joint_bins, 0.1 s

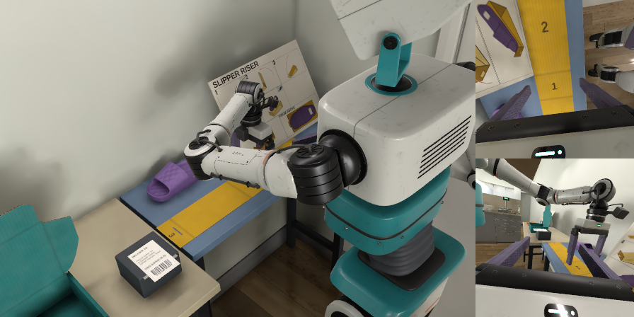R joints -24 18 0 123 -77 62 -81, 325 -46 148, 31 95 0, 95 -31 0, 128. L joints 71 11 -79 78 -109 93 -22, 488 21 57, -1 0 -100, -100 -7 1, 128. Torso joints 401. Base. Camera -398 766 964, 63 -49 -60, -65 -76 -6

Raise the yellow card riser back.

128 128 128 128 128 128 128 255 128 127 128 127 128 127 128 255 128 128 128 128
